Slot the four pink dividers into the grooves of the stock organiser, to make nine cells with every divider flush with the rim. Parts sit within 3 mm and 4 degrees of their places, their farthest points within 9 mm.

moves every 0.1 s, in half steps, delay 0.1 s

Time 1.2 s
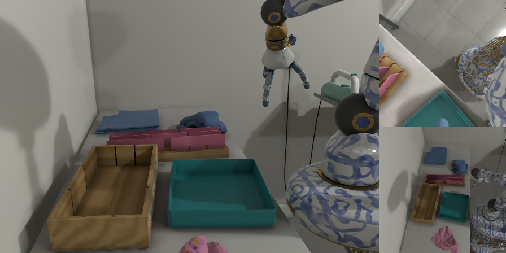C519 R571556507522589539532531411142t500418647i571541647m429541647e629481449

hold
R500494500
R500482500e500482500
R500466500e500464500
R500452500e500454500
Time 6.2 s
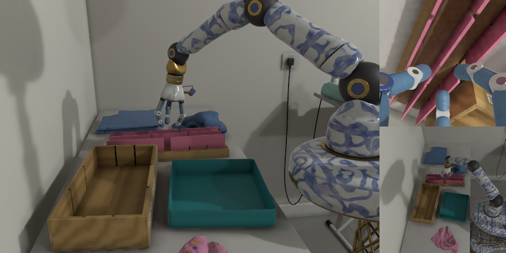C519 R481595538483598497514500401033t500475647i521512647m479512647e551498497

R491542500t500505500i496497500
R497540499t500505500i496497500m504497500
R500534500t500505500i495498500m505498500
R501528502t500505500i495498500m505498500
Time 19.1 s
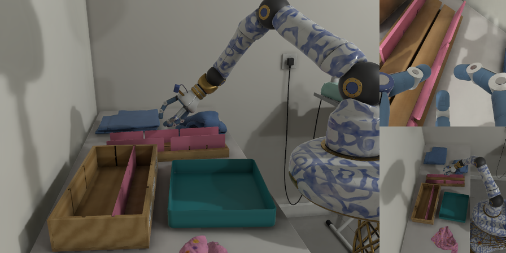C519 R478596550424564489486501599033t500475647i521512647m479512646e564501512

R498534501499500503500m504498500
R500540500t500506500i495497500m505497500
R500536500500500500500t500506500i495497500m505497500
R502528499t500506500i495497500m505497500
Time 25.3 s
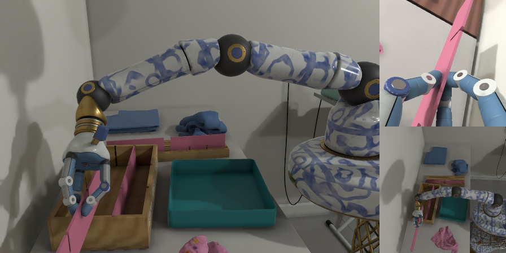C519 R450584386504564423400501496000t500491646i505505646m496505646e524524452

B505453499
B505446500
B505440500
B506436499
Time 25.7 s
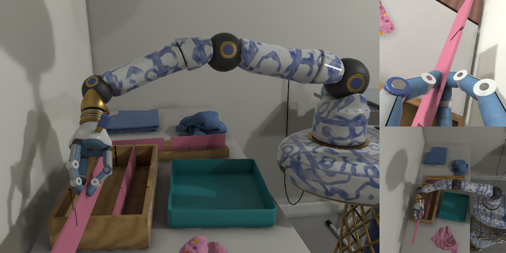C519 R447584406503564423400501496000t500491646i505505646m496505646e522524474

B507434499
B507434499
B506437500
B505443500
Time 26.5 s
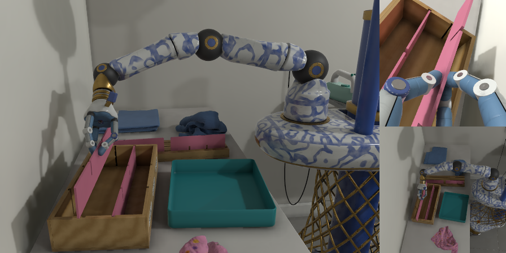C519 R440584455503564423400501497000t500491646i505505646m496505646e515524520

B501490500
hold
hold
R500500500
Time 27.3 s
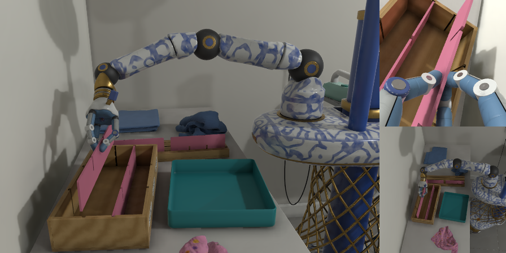C519 R440585458504563423400502496000t500491646i505505646m496505646e515525523

R502510499
R500510500499500498500
R501512502
R501512502
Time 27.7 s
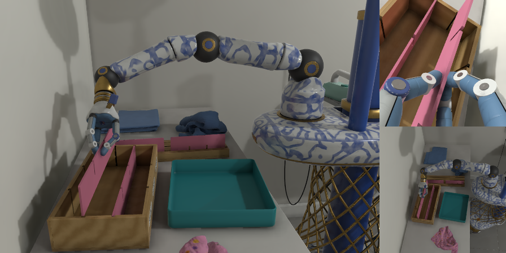C519 R440588458505563423400503496000t500491646i505505646m496505646e514527522

R500512500
R500510500
R500510500
R501510497
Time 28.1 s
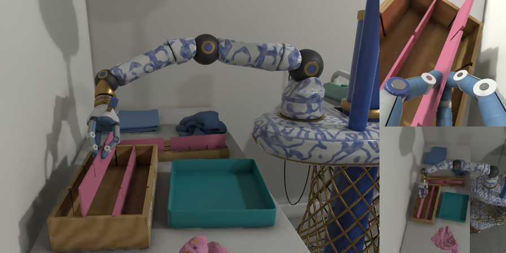C519 R440590459505563423400503497000t500491646i505505646m496505646e514528523

R501508497
hold
hold
hold
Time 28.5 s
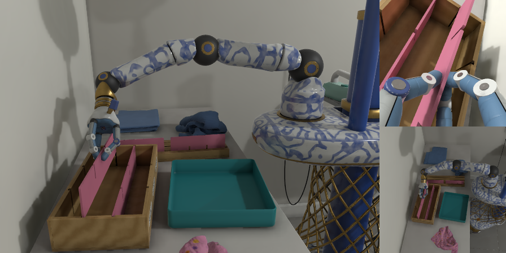C519 R440591459504563423400503497000t500491646i505505646m496505646e514528523

R500504500
R501508502
R500512500
R501514497
R501518493
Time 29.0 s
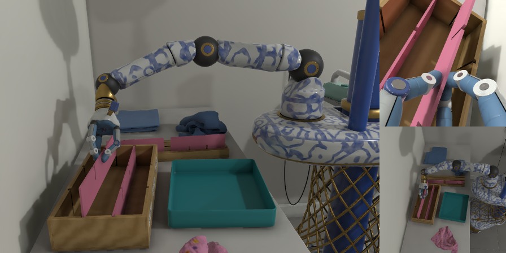C519 R440594459504563423400503497000t500492646i505505645m496505646e514530523

R500524491
R501530493
R501534493
R502536495
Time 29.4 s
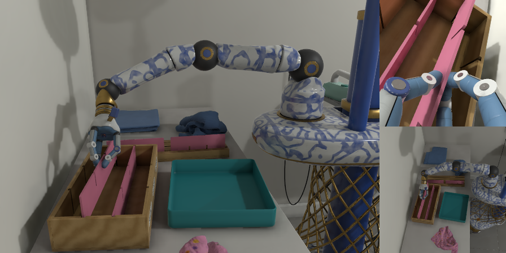C519 R440598459504563423400503497000t500492646i505505645m495505646e513534522

R502536495
R502534495
R502532495
R502528495
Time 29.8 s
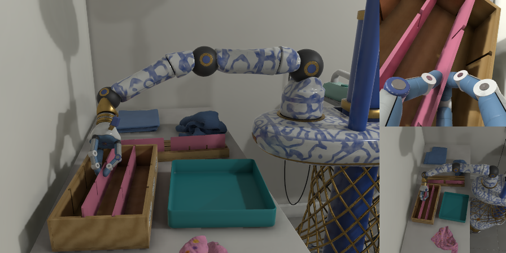C519 R440605459504563423400503497000t500492646i505505645m496505646e513538522

R499520494
hold
R501506497
hold
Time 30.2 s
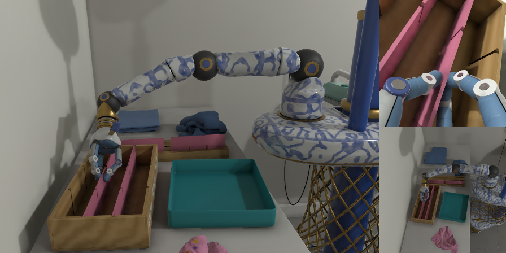C519 R440607458504563423400503497000t500492646i505505645m496505646e513540521

hold
Rt500524484i473482476m526483476
R501502497t500509496i490493494m510493494
Rt500499500i500501500m499500500
R499502498t500499500i501500500m499500500
Rt500499499i501500499m499500499
Rt500498499i501500499m499500499
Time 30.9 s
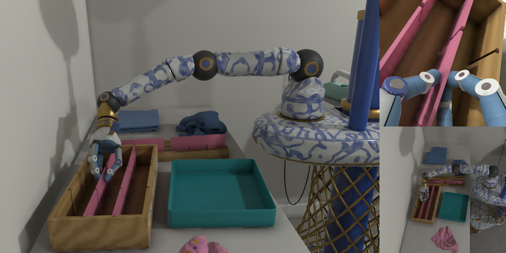C519 R440607458505563423400503496005t500489647i507507646m493507647e513541521

R497498499t500495499i504502499m495502499
R497492499t500488499i510504500m489505500
R500482500t500486500i513505501m487506501
R501470502t500491501m489504501
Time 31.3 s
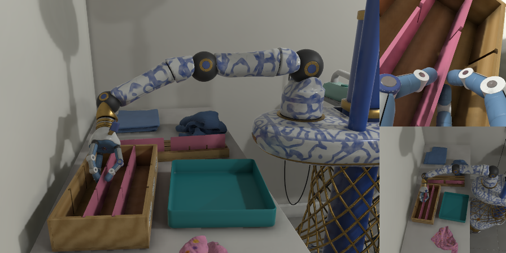C519 R440605458504563423400503497027t500476646i517511646m483511646e513540521

R506448508504502498500t500497501
R516430517506506495500
R533426535512514488500
R546434549518520481500
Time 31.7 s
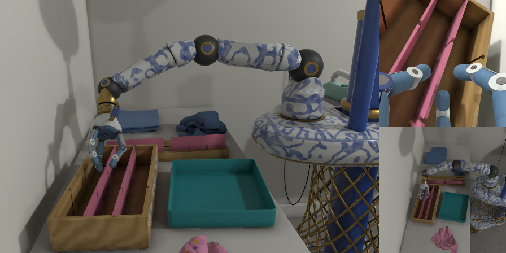C519 R443593462503567426400507502033t500475647i521512647m479512647e515521525

R552450558519524478500
R555464559520524480500
R555474559520524480500
R555478559521526479500
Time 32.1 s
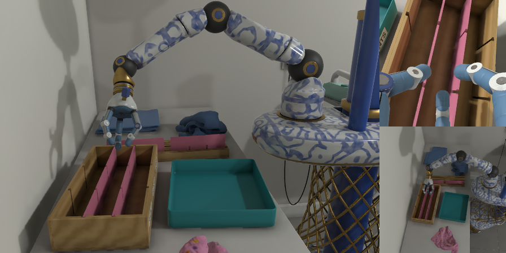C519 R454585474501576435404519521033t500475647i521512647m479512647e525499528

R555484559522528481500
R555488559520528482500
R554492557519528483500
R554494557519528485500
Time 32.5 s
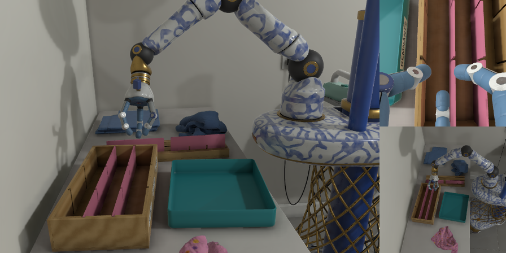C519 R465583486498584446414526543033t500475647i521512647m479512647e535486527

R556496556520528487500
R554498557518530487500
R554500557518530487500
R553500555519530489500
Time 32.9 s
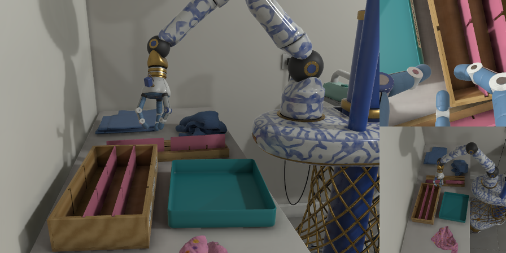C519 R477582499495591459428525564033t500475647i521512647m479512647e545476526

R553500555519532489500
R553502555518532492500
R554504557518532492500
R554506557517532494500
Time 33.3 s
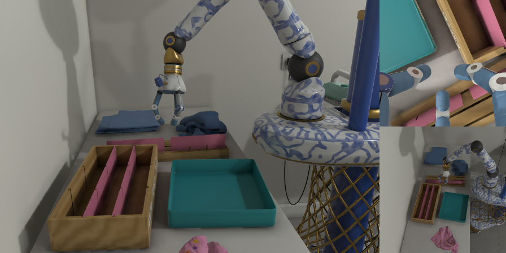C519 R488583511493596472446520582033t500475647i521512647m479512647e554470525

R554510557517532494500
R553512555518532496500
R553516555518534496500
R553524555517534499500
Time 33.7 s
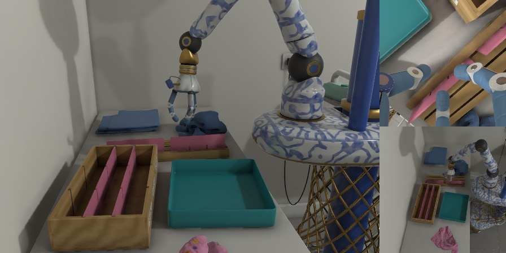C519 R499586523490599486468510594033t500475647i521512647m479512647e562466524

R549534550515530500500
R540542541513524501500
R525540526509516500500
R512530512
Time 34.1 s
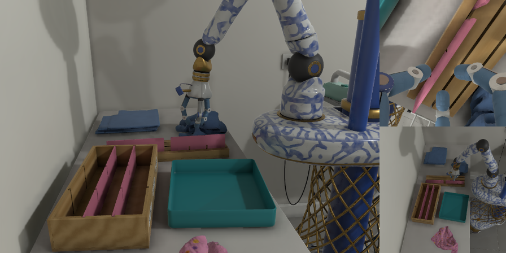C519 R507594532488599497486501599033t500475647i521512647m479512647e562466523

R504516505502502499500
R501506502
hold
hold
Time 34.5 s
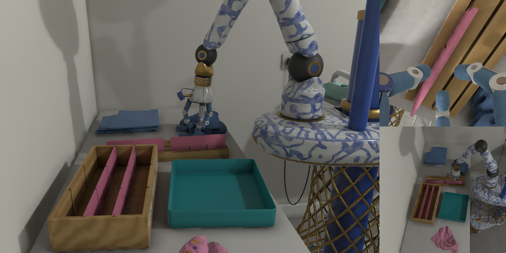C519 R508596533489599498486501599033t500475647i521512647m479512647e560467523

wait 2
R500506500t500505500i496498500m504497500
R500516500
R500528500t500505500i496497500m504498500
R502536499t500505500i496497500m505498500
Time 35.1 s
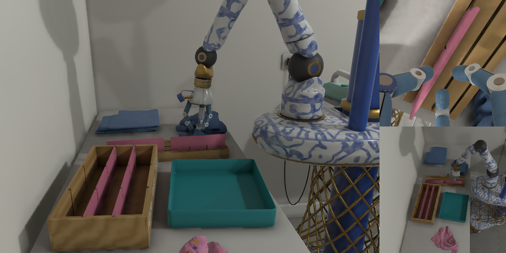C519 R508599533489599498486501599025t500480647i518510647m482510647e558468523

R502536499t500505500i496497500m505498500
R501528497t500505500i495498500m504497500
R501516497t500505500i495498500m505497500
R499508498t500505500i495498500m505497500
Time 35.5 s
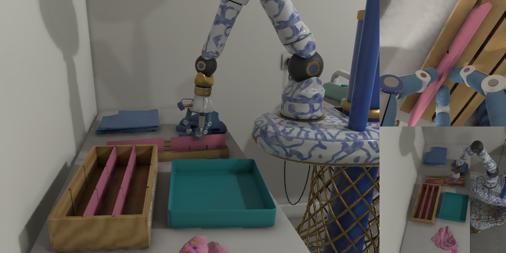C519 R508605533489599498486501599014t500486647i513508647m487508647e553471524

Rt500505500i495497500m505497500
Rt500505500i495497500m505497500
Rt500500499i495497500m505497500
Ri494496499m501499499
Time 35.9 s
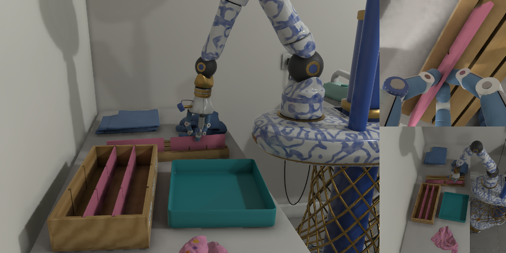C519 R508605532489599498486501599006t500488647i508506648m492506648e552471524

Rt500508496i492494494m509494494
Rt500522489i479487483m522486483
Rt500532479i469481469m533480469
Rt500533476i467479465m534479465
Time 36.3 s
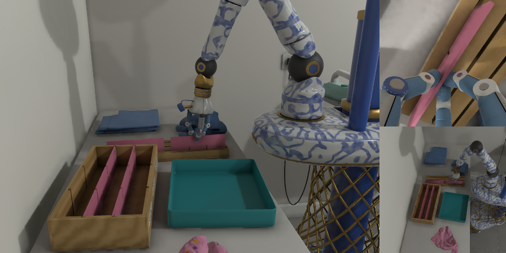C519 R508606532489599498486501599000t500491646i505505646m494505646e552471524

Rt500531477i467479465
hold
hold
R501498502
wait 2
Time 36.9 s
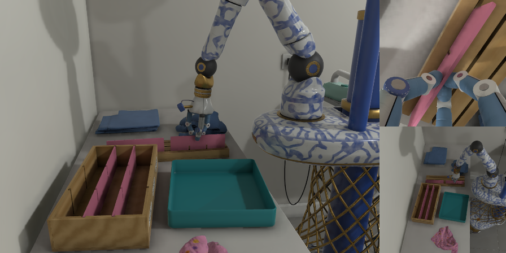C519 R508605533489599498486501599000t500492646i505505646m495505646e552471524

hold
R500488500
R500472500
R500448500
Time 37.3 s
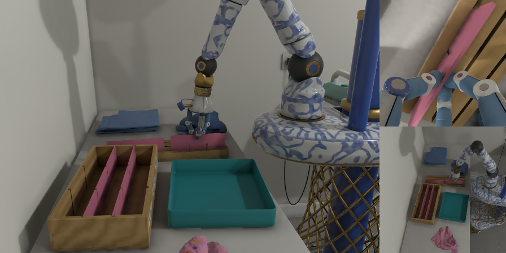C519 R508603533489599498486501599000t500492646i505505646m495505646e555470524

R499426498
R491410489
R479406479
R461416462500502500500
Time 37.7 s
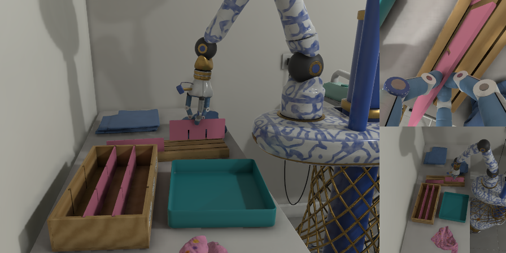C519 R506585530488599498486501599000t500492646i505505646m495505646e568464522

R446430447
R434450435499504498500
R429464429
R425476426500504500500
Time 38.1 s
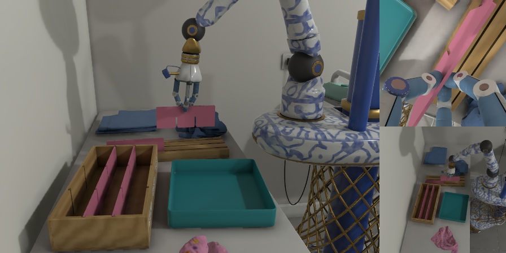C519 R494574518489599498489501599000t500492646i505505646m495505646e567465517

R425482424
R425490424499504503500
R425496424498504501500
R425500424498504501500
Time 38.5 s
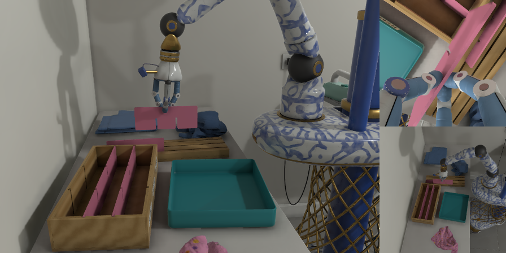C519 R478571502489599498492501600000t500492646i505505646m495505646e557471508

R425504424501504502500
R425506426
R425510424499504503500
R425516426
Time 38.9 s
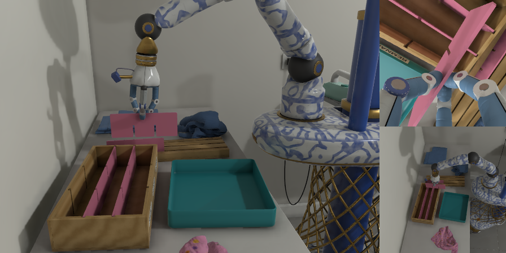C519 R462573486489599499494500600000t500492646i505505646m495505646e545483499

R429524429498502501500t500530478
R438536440498502501500
R450546452499502503500
R470540472499502503500
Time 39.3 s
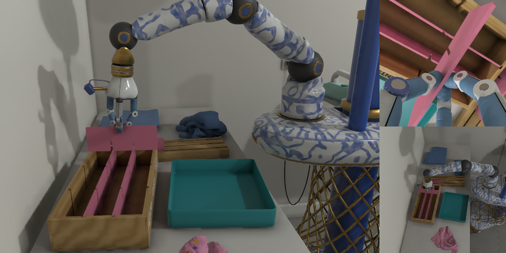C519 R450580473490599499496500600000t500492646i505505646m495505646e533500494

R486530489
R496516500
hold
hold
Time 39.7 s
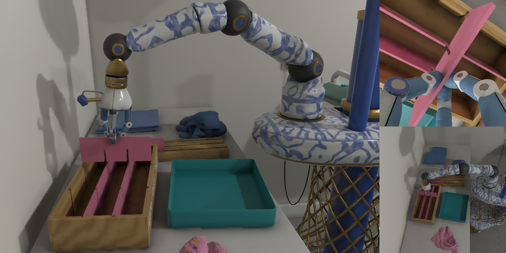C519 R448584471489599499497501600000t500492646i505505646m495505646e531503493

hold
R500502500
R498506501
R499510503497498499500
R499510503
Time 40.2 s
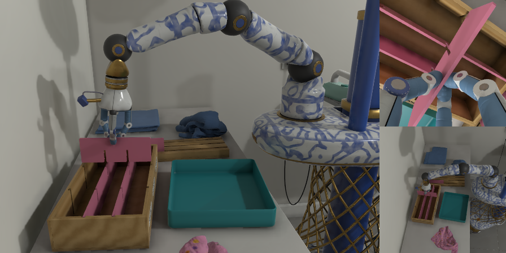C519 R448585471489599499496501600000t500492646i505505646m495505646e531504493

R501510502500500500500
R500512500
R500512500
R500512500
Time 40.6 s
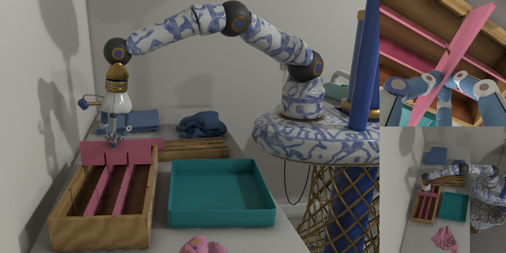C519 R448587472489599498496501600000t500492646i505505646m495505646e530505493

R500510500
R500510500
R500512500
hold
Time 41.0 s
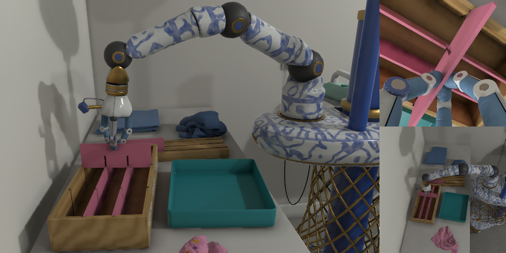C519 R448590472489599498496501600000t500492646i505505645m495505645e530505493

hold
hold
R500508500
R502518499
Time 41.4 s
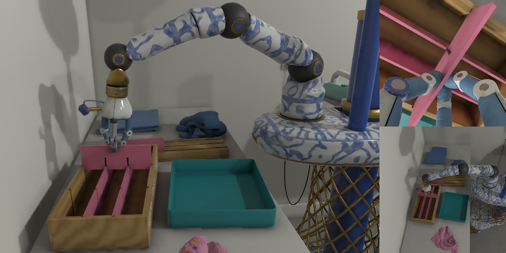C519 R448591472489599498496501600000t500492646i505505645m495505645e530506493

R500530500
R500538500
R500544500
R500546500
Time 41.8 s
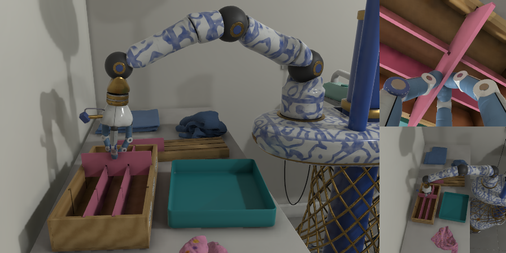C519 R448598472489599498496501600000t500492646i505505645m495505645e529509492

R500542500
R500536500
R500526500
R500520500
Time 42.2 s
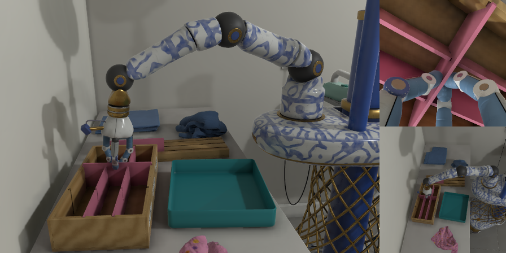C519 R448605472489599498496501600000t500492646i505506645m495505645e527512492

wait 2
Rt500524485i474482476m527482476
R500500500t500508496i490493494m510493494
Rt500499500i501500500m499500500
Rt500499500i501501500m499501500
Rt500499499i501500499m499500499
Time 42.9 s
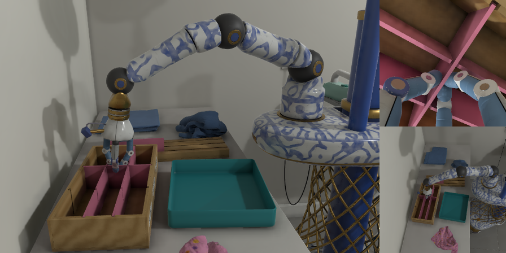C519 R448606472489599498496501600003t500490647i506507646m493507646e527512492

R501500502t500498499i501500499m499500499
R499496503t500495500i506502500m495502500
R499492503t500487500i512505500m489504500
R500482500t500487501i513505501m486505501
